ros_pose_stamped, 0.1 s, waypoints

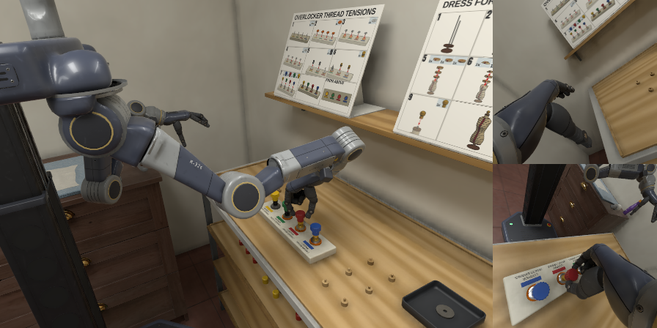R 522 -178 87, 0 0 -100, -65 76 0, 14, tips 15 26 124, 15 67 126, 7 43 74, -10 41 66, -22 39 60. L 399 351 201, 50 0 -87, -87 0 -50, 96, tips 15 12 123, 21 -106 124, 4 -106 125, -13 -107 122, -28 -104 102. Base. Camera 93 -819 589, 36 84 -41, 90 -43 -8
right_pose: {position: {x: 0.5223, y: -0.1781, z: 0.0870}, orientation: {x: 0.344, y: -0.939, z: 0.001, w: 0.000}}
right_gripper: {position: 0.0145}
right_thumb: {thumb_x: 0.0153, thumb_y: 0.0258, thumb_z: 0.1242}
right_index: {index_x: 0.0153, index_y: 0.0674, index_z: 0.1256}
right_middle: {middle_x: 0.0065, middle_y: 0.0433, middle_z: 0.0738}
right_ring: {ring_x: -0.0100, ring_y: 0.0405, ring_z: 0.0658}
right_little: {little_x: -0.0216, little_y: 0.0389, little_z: 0.0597}
left_pose: {position: {x: 0.3988, y: 0.3509, z: 0.2013}, orientation: {x: -0.682, y: 0.684, z: -0.184, w: 0.181}}
left_gripper: {position: 0.0960}
left_thumb: {thumb_x: 0.0150, thumb_y: 0.0120, thumb_z: 0.1231}
left_index: {index_x: 0.0211, index_y: -0.1057, index_z: 0.1242}
left_middle: {middle_x: 0.0040, middle_y: -0.1062, middle_z: 0.1253}
left_ring: {ring_x: -0.0125, ring_y: -0.1069, ring_z: 0.1216}
left_little: {little_x: -0.0282, little_y: -0.1044, little_z: 0.1022}
base: {forward: 0.0000, left: 0.0000, turn_left: 0.000}

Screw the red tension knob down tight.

right_pose: {position: {x: 0.5219, y: -0.1780, z: 0.0870}, orientation: {x: 0.336, y: -0.942, z: 0.001, w: 0.001}}
right_gripper: {position: 0.0095}
right_thumb: {thumb_x: 0.0153, thumb_y: 0.0298, thumb_z: 0.1242}
right_index: {index_x: 0.0153, index_y: 0.0623, index_z: 0.1247}
right_middle: {middle_x: 0.0065, middle_y: 0.0439, middle_z: 0.0733}
right_little: {little_x: -0.0214, little_y: 0.0388, little_z: 0.0597}
left_pose: {position: {x: 0.3988, y: 0.3510, z: 0.2013}, orientation: {x: -0.683, y: 0.685, z: -0.180, w: 0.179}}
base: {forward: -0.0004, left: 0.0000, turn_left: 0.000}
